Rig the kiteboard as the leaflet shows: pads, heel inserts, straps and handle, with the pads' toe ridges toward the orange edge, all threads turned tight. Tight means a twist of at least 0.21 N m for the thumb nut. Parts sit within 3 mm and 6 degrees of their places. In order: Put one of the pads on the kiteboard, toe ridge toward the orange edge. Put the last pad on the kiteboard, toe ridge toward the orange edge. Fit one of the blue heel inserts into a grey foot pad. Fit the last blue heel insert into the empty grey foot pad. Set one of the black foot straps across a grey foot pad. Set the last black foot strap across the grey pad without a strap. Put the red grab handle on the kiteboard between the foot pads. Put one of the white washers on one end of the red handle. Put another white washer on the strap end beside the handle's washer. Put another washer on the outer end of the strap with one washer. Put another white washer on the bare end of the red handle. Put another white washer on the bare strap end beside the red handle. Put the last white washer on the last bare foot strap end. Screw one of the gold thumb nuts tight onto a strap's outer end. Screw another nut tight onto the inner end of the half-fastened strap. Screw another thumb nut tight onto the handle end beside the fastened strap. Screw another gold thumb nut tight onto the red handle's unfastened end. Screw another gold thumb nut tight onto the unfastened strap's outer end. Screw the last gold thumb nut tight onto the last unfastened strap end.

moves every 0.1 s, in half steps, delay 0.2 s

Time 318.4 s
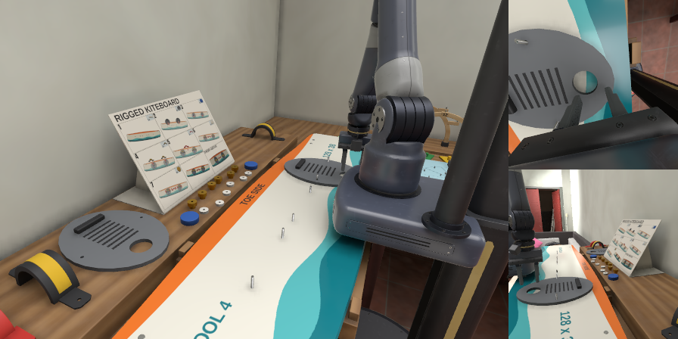C524 R584605485501600500596499473046e585464470

R380490469499442502500
R381494463499440502500
R384496460498438501500
R385496456498438501500
R384498453499436502500
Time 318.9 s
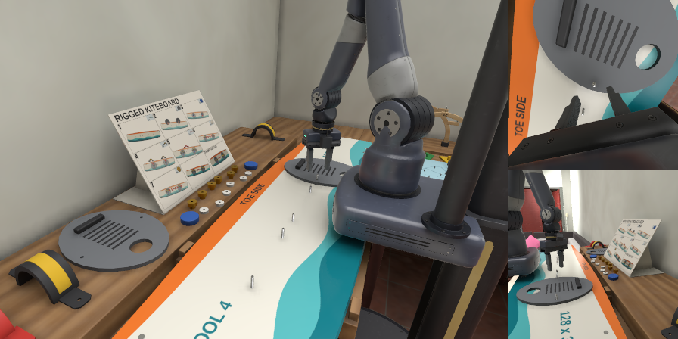C524 R553601477501600501597499524052e566461458

R385502448499434502500
R388502444498432501500
R393502443498434501500
R394504439498434501500
R395506436498432501500
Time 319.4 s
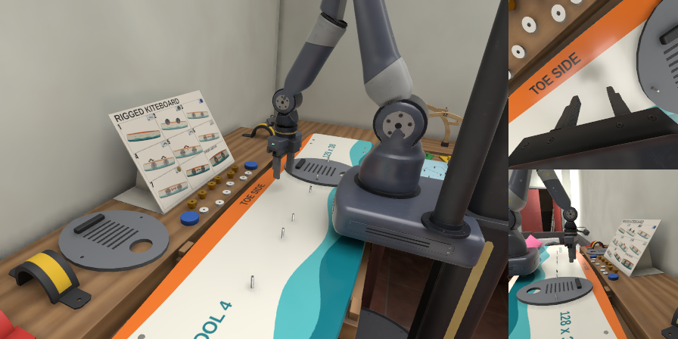C524 R520601462501600501561499579052e548465446

R397506434499432502500
R398506430499434502500
R401506427498434501500
R404506425498434501500
R408508425499436502500
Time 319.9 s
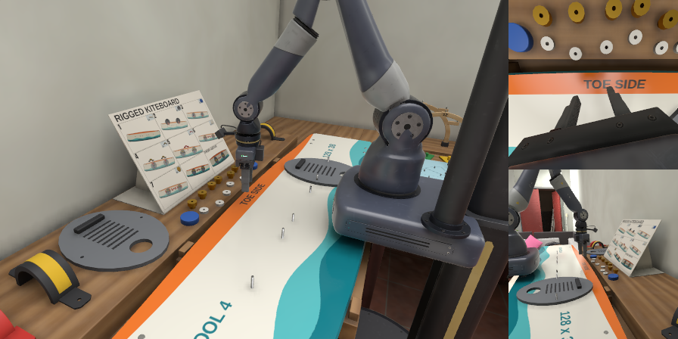C524 R493602444501600501503499600052e534472435

R411508419499438502500
R412508417500440500500
R415508414500442500500
R419508413498444501500
R426508411498446501500
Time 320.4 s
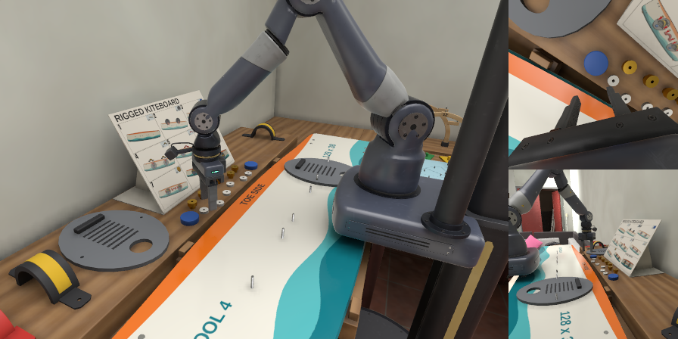C524 R470604424501600501452500588052e524481426

R431510414499450502500
R440510420499458502500
R453508432499466502500
R469506451498478501500
R480506464498488499500
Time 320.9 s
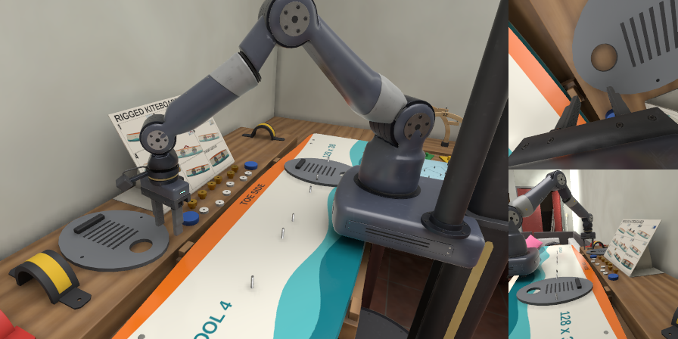C524 R449608398500600501415500553052e513496411

R490504481500494500500
R496502491
hold
hold
hold
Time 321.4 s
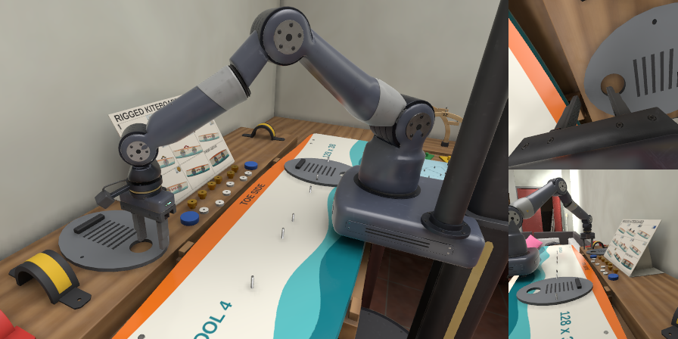C524 R445609391501600500410500544052e511501408

hold
hold
R506498502
hold
R504496501
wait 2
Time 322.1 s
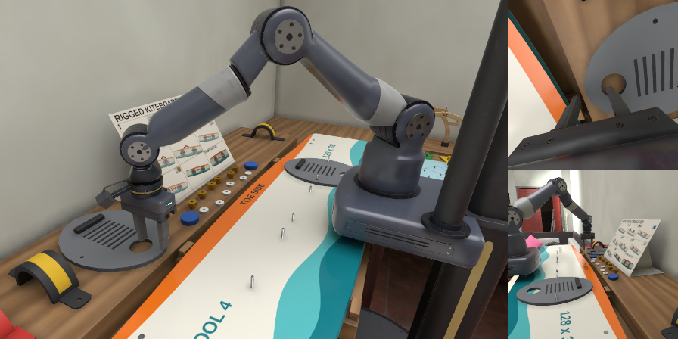C524 R446609391500600500411500545052e512500408

R503510503
R503522505
R503526505
R501524502
R502522501
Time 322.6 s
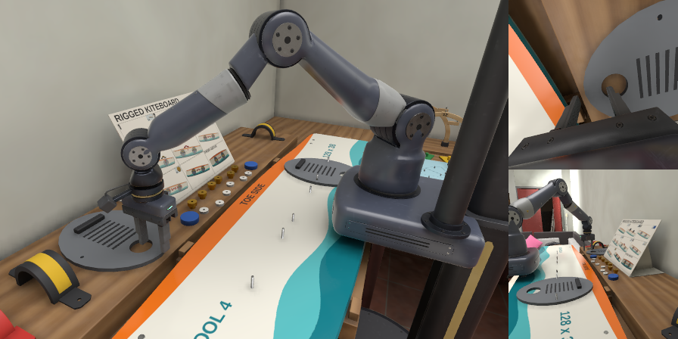C524 R446613392501600500411500545052e511502408

R502518501
R502508501
hold
R502498501
R502498501500502500460
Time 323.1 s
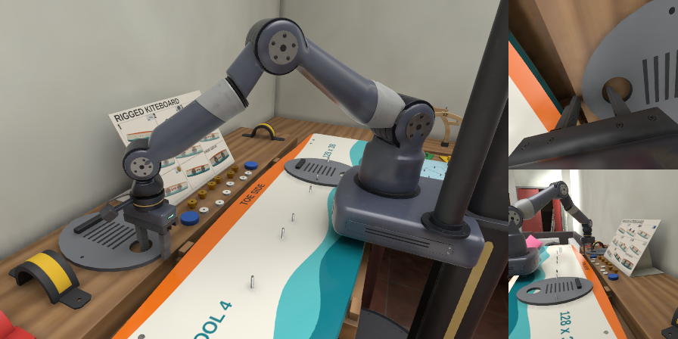C524 R446617392500600500411500545052e509505408

R502498501500502500460
R502498501499500502460
R502498501499500502460
hold
R502498501500500500500
hold
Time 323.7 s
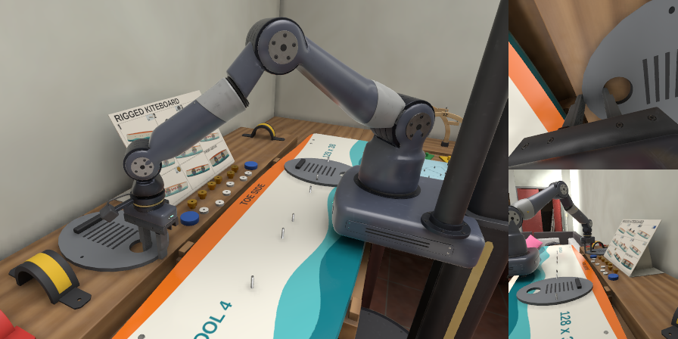C524 R446617392500600500411500545034e509505408

hold
R509480498
R521460491
R544448482
R569448474
R583452476499498502500
